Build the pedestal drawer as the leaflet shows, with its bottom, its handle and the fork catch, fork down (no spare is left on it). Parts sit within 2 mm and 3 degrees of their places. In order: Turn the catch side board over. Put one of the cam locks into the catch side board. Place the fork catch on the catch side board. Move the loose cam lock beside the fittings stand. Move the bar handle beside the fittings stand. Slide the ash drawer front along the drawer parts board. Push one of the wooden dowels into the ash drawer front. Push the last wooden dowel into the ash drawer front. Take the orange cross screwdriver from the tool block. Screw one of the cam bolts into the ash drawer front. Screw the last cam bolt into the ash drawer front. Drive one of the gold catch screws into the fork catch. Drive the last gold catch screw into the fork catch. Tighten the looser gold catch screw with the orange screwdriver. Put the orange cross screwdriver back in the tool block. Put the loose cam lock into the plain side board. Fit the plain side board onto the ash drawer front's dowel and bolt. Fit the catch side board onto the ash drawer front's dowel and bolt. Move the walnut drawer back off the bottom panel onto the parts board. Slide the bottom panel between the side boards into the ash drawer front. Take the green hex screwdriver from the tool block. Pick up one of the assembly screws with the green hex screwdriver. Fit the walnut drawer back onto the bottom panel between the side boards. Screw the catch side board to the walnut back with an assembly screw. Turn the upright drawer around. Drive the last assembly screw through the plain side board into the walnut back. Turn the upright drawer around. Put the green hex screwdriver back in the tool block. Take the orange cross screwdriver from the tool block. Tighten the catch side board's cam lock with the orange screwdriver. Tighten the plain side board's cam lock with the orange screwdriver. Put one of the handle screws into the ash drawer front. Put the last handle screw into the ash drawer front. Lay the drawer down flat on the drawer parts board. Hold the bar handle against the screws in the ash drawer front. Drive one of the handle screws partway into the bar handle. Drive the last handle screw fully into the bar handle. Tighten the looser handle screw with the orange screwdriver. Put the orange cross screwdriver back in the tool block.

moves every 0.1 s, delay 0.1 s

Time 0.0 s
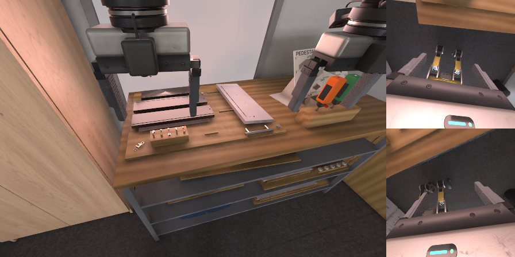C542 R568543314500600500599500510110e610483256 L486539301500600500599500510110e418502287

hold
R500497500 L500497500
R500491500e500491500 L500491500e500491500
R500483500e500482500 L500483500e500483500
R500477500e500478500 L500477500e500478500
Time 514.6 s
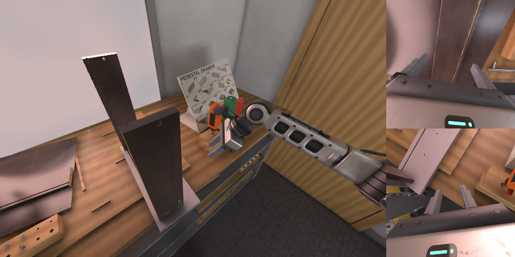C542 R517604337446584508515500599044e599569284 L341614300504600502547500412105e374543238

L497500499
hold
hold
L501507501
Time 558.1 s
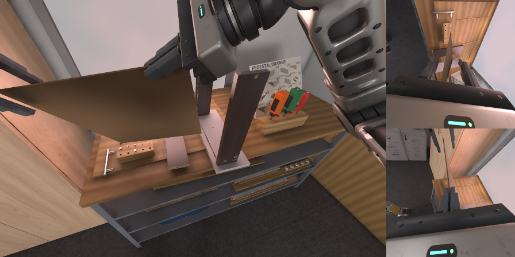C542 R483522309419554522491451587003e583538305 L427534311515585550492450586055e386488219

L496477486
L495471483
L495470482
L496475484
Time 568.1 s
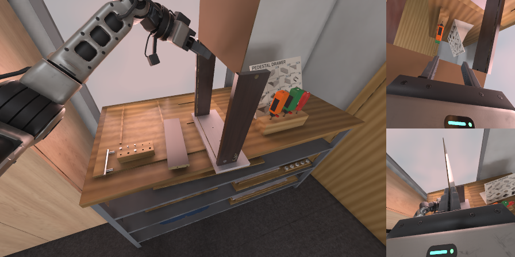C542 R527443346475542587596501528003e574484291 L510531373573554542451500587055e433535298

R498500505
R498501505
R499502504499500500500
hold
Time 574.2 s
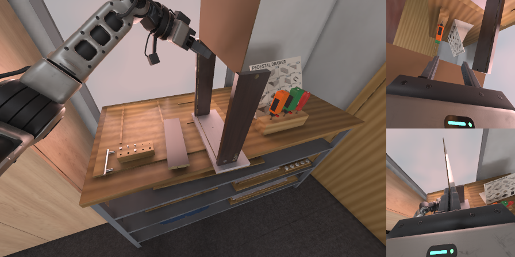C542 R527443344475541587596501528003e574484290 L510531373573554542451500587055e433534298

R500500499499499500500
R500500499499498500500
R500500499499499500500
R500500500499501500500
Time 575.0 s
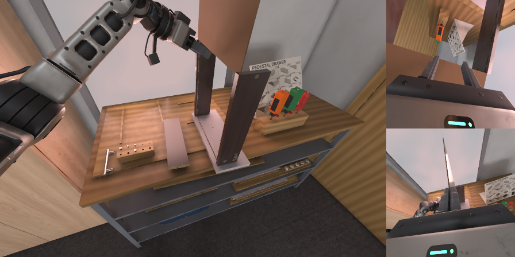C542 R527443345474542587596500528003e574484290 L510531373573554542451500587055e433534298

R499500504499500500500
R498501505
R498501504
hold
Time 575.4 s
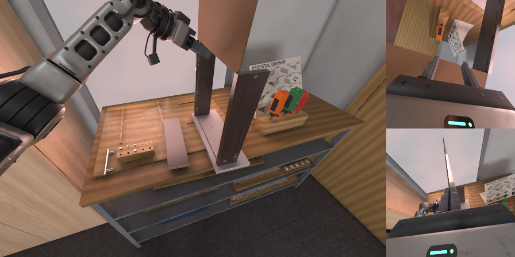C542 R527443347474542587596500528003e573484291 L510531373573554542451500587055e433534298

hold
hold
R500499501
R500497501
R500493500
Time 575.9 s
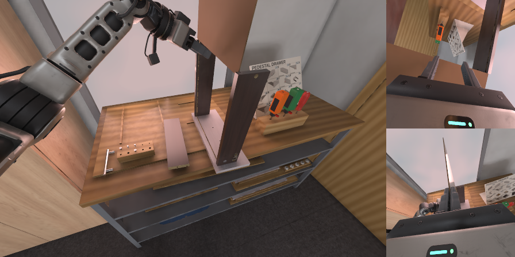C542 R527443347474543587596501528003e573484291 L510531373573554542451500587055e433534298

R500489499
R499486497
R499486496
R499487496503501500500
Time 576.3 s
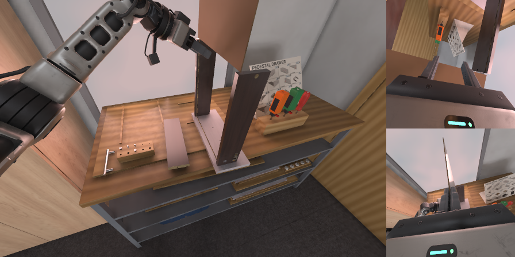C542 R526439347475545586596501528003e569480288 L510531373573554542451500587055e433534298

R498488497504501501500
R499491497503501501500
R500493497
hold
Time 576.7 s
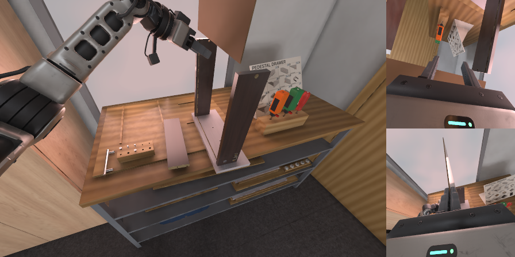C542 R526435345476543587596500527003e567477285 L510531373573554542451500587055e433534298

hold
hold
R499504500503500501500
R499509500504500501500
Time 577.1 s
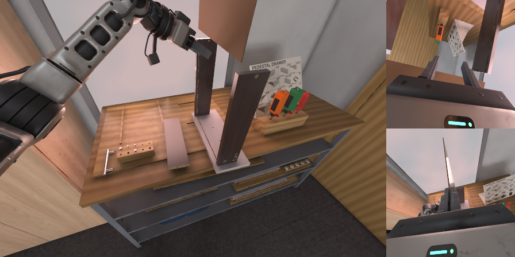C542 R526435345476543587596500527003e566477285 L510531373573554542451500587055e433534298

R500511501503500501500
R500512500502500501500
R499511499
R499509499
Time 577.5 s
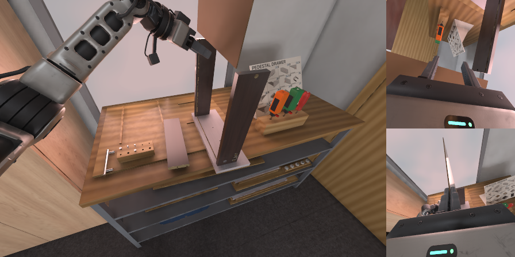C542 R526440345475540588596500527003e572483290 L510531373573554542451500587055e433534298

R501505498
R502501497
R502499497
R503498498
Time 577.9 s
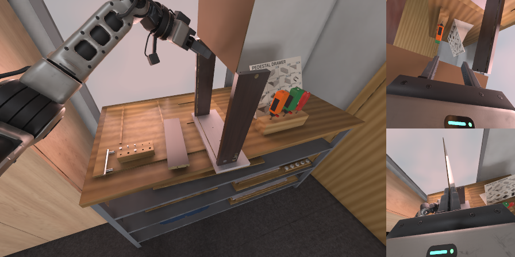C542 R526443345475540588596500527003e573484291 L510531373573554542451500587055e433534298

R504499499502500500500
R505499500
R505499501
R504498501
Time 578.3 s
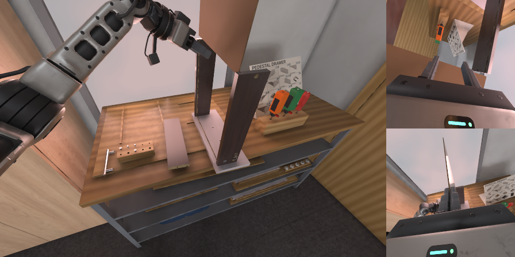C542 R527443344476540588596500527003e574484291 L510531373573554542451500587055e433534298

R501498499
R499499498
R497499497
R497499498
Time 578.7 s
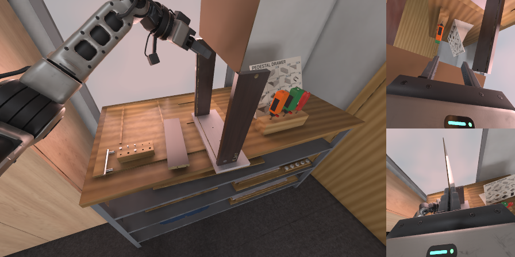C542 R528443344475540588596500527003e575485291 L510531373573554542451500587055e433534298

R496498498
R496498498
R498499498
R500500499501499501500
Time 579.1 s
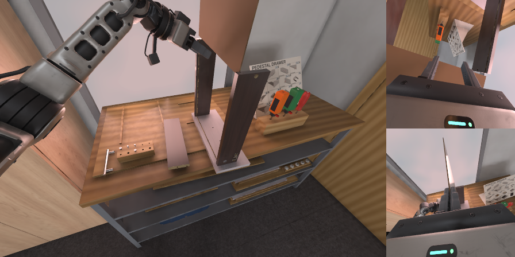C542 R527443344476540588596500527003e574484291 L510531373573554542451500587055e433534298

R502501501
R503501502500500501500
hold
R500499500501501500500
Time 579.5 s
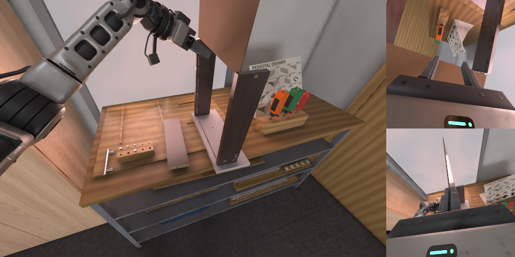C542 R527443344475541588596500527003e574485291 L510531373573554542451500587055e433534298

R501499500
R501499500501501500500
R501499500500502500500
R500499500
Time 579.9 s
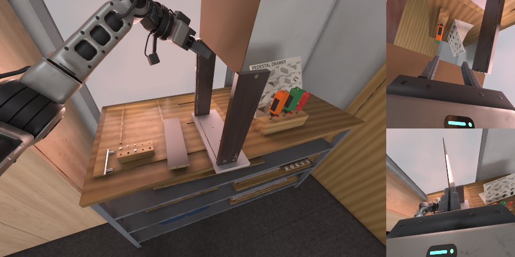C542 R528443344477541588597500526003e574484291 L510531373573554542451500587055e433534298

hold
R500500499500499500500
R500500499500498500500
R499499500
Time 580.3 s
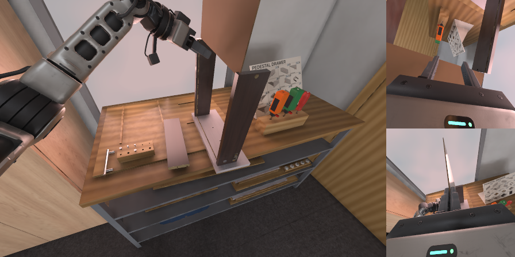C542 R528443344477541588597500525003e574484291 L510531373573554542451500587055e433534298

R499499500499499500500
hold
hold
hold
